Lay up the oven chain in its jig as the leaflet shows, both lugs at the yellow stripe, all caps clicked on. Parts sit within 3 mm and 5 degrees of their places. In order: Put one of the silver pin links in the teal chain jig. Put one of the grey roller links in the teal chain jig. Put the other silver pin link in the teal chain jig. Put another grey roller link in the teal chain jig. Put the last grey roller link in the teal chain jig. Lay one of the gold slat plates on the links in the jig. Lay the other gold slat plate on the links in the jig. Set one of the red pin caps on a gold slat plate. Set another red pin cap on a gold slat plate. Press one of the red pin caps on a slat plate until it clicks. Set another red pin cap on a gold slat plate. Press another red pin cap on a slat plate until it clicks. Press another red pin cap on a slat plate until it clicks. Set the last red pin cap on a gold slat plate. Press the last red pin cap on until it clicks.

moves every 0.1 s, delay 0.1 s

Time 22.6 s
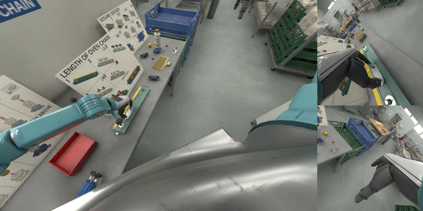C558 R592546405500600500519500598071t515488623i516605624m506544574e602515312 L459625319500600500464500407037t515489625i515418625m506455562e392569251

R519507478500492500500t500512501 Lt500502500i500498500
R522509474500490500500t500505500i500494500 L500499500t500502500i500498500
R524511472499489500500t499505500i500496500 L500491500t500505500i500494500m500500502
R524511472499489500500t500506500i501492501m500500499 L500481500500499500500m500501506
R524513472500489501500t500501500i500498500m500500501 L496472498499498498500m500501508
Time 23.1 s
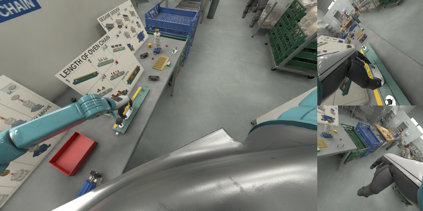C558 R604551391501600500501500600051t515502625i515591625m506544574e617525298 L459623319500600501464501407044t515494625i515413626m506455563e392568251

R524515472500489501500t501500500m500500501 L491466494498497495500t500503500i500497500m500501507
R523517473499490500500t500499500 L480463488497494492500t500508500i500492500m500500506
R521519474499489500500 L470464482496492490500t500510500i500490500
R520522474500489500500m500500499 L460471477497490490500e470480460
R519524475500489500500 L455478475498489490500m500500501
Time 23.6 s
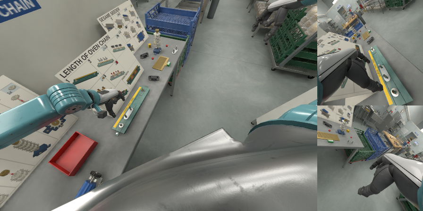C558 R616559377500600500481500598049t515503625i515590625m506544575e625540286 L449605313513599497474501403060t515504625i515401626m506456573e380559240

R517527477499488500500e506519481 L453484473498488491500
R514530479499487500500e504518483 L452488472498488492500
R511532481499487500500e503516485 L451490472498488493500
R507533484500487500500 L452491471499488494500
R504533487500487500500 L453491470500487495500
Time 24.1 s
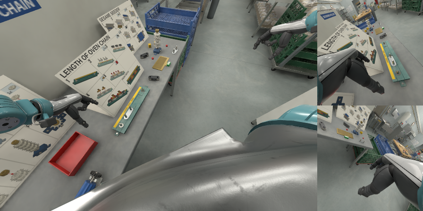C558 R623574366500600500460500591049t515503625i515590625m506544574e627550277 L424597299528596499496501400062t515506625i515400626m506457574e371549210

R501533489500487500500 L453490469500487495500
R498531491500486500500 L454489468500486496500
R495529494500486500500 L455488467500486497500
R493527496500487500500 L457486467500485497500
R490526497500487500500 L458484467500485497500
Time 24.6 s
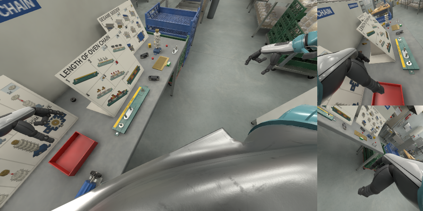C558 R622591361500600500438500579049t515503625i515590625m506544574e626555275 L400591282534594508521501402062t515506625i515400626m506457574e374535182

R489524498499487500500 L459482466500484497500e521477457
R488521499500486500500e499496507 L459481466500483497500
R487518500500486500500 L460480466501483498500
R486516500500487500500 L461478466501483499500
R485513501500487500500 L464478467500483499500e524489473
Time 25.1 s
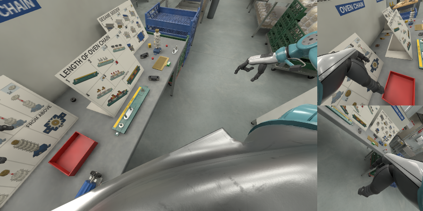C558 R617602360500600500422500563049t515503625i515590625m506544574e626554278 L381582267535592519547500412062t515506625i515400626m506457574e384526165

R484511502500486500500 L465478469500483498500
R484509503500486500500 L466479470501483499500
R484507502500487500500 L467480470501483499500
R484504502500487500500 L469481471500482499500
R484503502500487500500 L470481472500482500500
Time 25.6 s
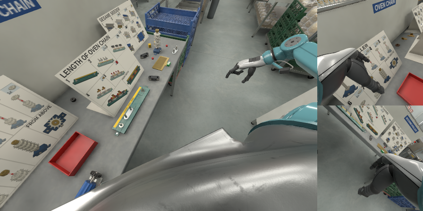C558 R608608361500600500408500540049t515503625i515590625m506544574e624549286 L360570249528591531574500433062t515506625i515400626m506457574e397520152

R485501502500487500500 L472484475500483500500
R486500501500488500500 L473485476500484500500
R485498502500488501500 L473487476500484500500
R484497502500487501500 L473488476500483500500e507495497
R483496502500486500500 L473490477500483500500e506494498
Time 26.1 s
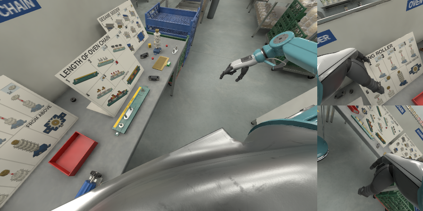C558 R601608362500600500402500520049t515503625i515590625m506544574e621548292 L347562237519590538590500456062t515506625i515400626m506457574e402516149

R483494502500486499500 L473493477500483500500
R483493502500486500500 L474495478500482500500
R484492502500487500500 L475497479500482501500
R485492502500487500500 L476500479500483501500
R485492502499487500500 L476503480500483500500
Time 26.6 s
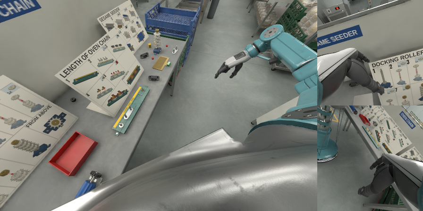C558 R592604363500600501400500495049t515503625i515590625m506544574e615555298 L332558226506590542599500486062t515506625i515400626m506457574e404511149

R487493502499489500500 L476505480500482500500
R489494502500491500500 L477508481500482501500
R492495501500493500500 L479510481500483501500
R493495501500494500500 L480513481500483500500
R495497500500496500500 L480516482500482500500
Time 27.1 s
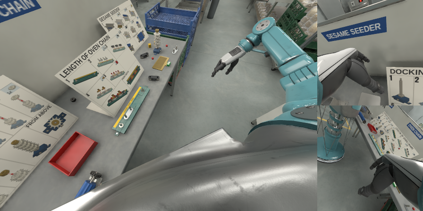C558 R586601364500600500403500476049t515503625i515590625m506544574e610557304 L319561215492590543598500518062t515506625i515400626m506457574e403508152

L480519482500482500500
L482522482500482501500
L483524483500482501500
L484528483500483500500
L484530483500483500500
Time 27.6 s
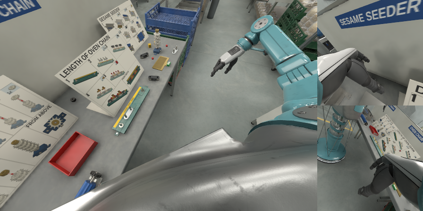C558 R585600364500600500404500472049t515503625i515590625m506544574e609557305 L308573205478590538586500551062t515506625i515400626m506457574e395511157

L486533483500482500500
L487535483500482501500
L488538483499482501500
L490541483499482500500
L491543483500483500500
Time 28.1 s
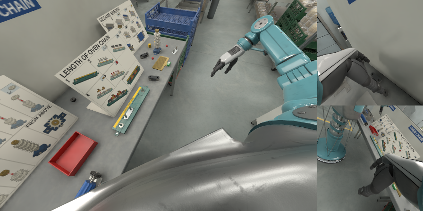C558 R585600364500600500404500473049t515503625i515590625m506544574e609557305 L300592195467590529566500575062t515506625i515400626m506457574e386520163

L493544483500483500500
L495540486500485500500
L497534489499488500500
L498529490499490501500
L499526491500491501500
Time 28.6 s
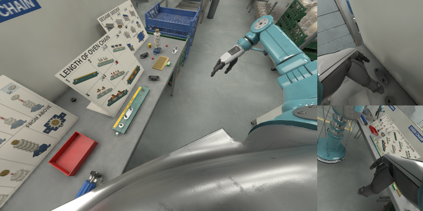C558 R585600364500600500404500473049t515503625i515590625m506544574e609557305 L297612187461590519544500590062t515506625i515400626m506457574e379530172

L499517494500494500500
L499507497
hold
hold
hold
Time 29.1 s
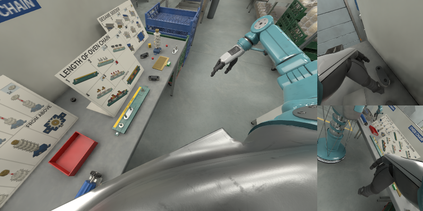C558 R585600364500600500404500473049t515503625i515590625m506544574e609557305 L297618185459590516537500593062t515506625i515400626m506457574e377533174

L495503502
L489507504
L485514506
L485518505t500498500i500502500
L490518503t500496500i500504500
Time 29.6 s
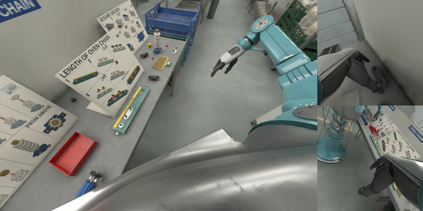C558 R585600364500600500404500473049t515503625i515590625m506544574e609557305 L292623187460590517537500593062t515506625i515400626m506457574e376536178

L496515501i500504500
L500513500t499497500i500503500
L500510500t500497500i500504500
L500507500t500497500
L500504500t500497500i500503500
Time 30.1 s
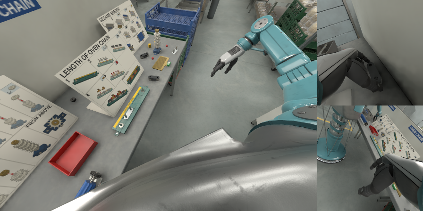C558 R585600364500600500404500473049t515503625i515590625m506544574e609557305 L290630187459590517537500593054t515501625i515407626m506457574e374543184

Lt500502500i500503500
L500501500t499500500i500499500
Lt500494500i500505500m500500499
L500501500500501500500t500486501i500512501m500500497
Lt501484500i501516500
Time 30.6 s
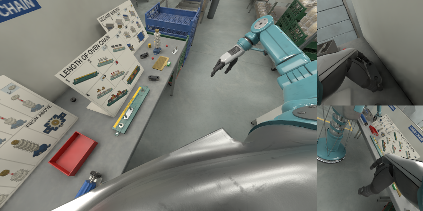C558 R585600364500600500404500473049t515503625i515590625m506544574e609557305 L290631187459590517538500593051t515499625i515409626m506457573e374544184

L500498499m500500497
L500490500t500484500i501515500m500500497
L500480500m500500497
L501471500500501500500m500500497
L504465502500503500500m500500497
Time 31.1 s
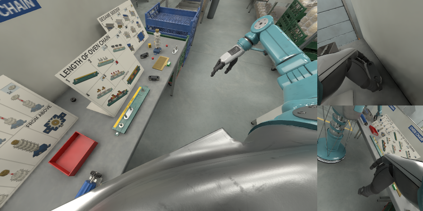C558 R585600364500600500404500473049t515503625i515590625m506544574e609557305 L290625187459590517538500592050t514498625i515410626m506456568e374541182

L511460506500508500500
L518457509500513500500t502484500m500500497e518470467
L525456512501516500500
L530457514501517500500
L534459517500517499500i501515500m500499498
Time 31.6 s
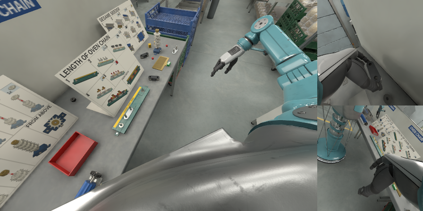C558 R585600364500600500404500473049t515503625i515590625m506544574e609557305 L301602193464590525558500581050t515498624i515410626m506456564e385523165

L536461520500518499500
L536464522500518499500
L536465524501518500500
L537467527501519500500
L536470529501520499500
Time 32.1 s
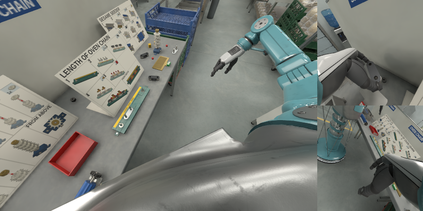C558 R585600364500600500404500473049t515503625i515590625m506544574e609557305 L320583205473590535581501559050t515498624i515410626m506455563e399510154

L534473532500520499500
L532476534500520499500
L531481536501520499500
L528485538501520500500
L526489539500519500500
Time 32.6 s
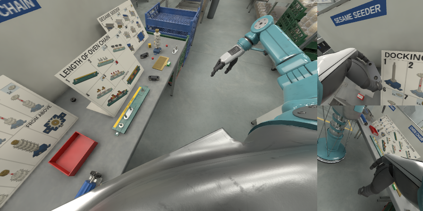C558 R585600364500600500404500473049t515503625i515590625m506544574e609557305 L336572221487590542595500530050t515498624i515410626m506455563e406504152

L524492541500519499500
L522497542501520499500
L522501543501520500500
L522506544501519500500
L523510544500519500500
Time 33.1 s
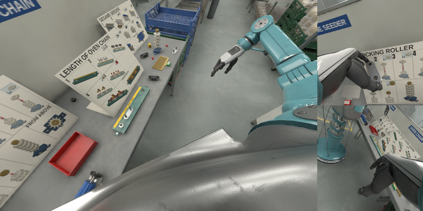C558 R585600364500600500404500473049t515503625i515590625m506544574e609557305 L349570243502590544600500495050t515498624i515410626m506455563e401504156

L524515544500519500500
L525518544500519500500
L528520543501519499500
L530522541501518500500
L532523538500517500500
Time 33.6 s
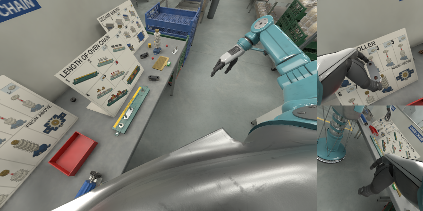C558 R585600364500600500404500473049t515503625i515590625m506544574e609557305 L363579266517590540592500462050t515498624i515410626m506455563e387514166

L534524535500517500500
L534523531501516500500
L533521527501514500500
L527516520500511500500
L520511514500508500500
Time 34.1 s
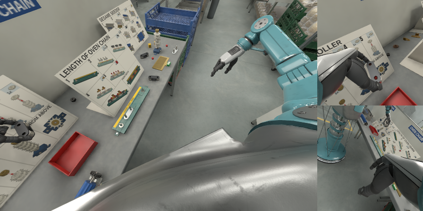C558 R585600364500600500404500473049t515503625i515590625m506544574e609557305 L382592283528590534577500436050t515498624i515410626m506455563e375532180

L510505507
hold
hold
hold
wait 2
B500496504
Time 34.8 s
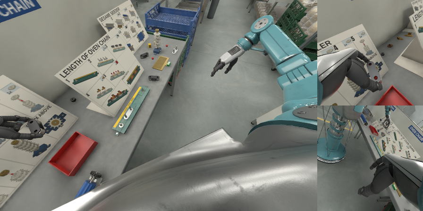C558 R585600364500600500404500473049t515503625i515590625m506544574e609557305 L385594285529590533575500434050t515498624i515410626m506455563e374535182

B501489510
B503480518
L502499501 B504471525
B505463531
B506457537
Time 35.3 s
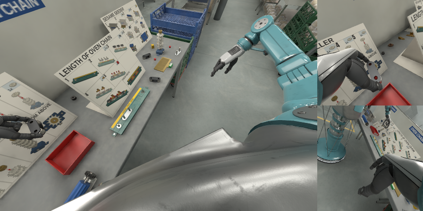C558 R585600364500600500404500473049t515503625i515590625m506544574e609557305 L385594285529590533575500434050t515498624i515410626m506455563e374535182

B508451543
B509445549
B510440553
B510437556
B511434558
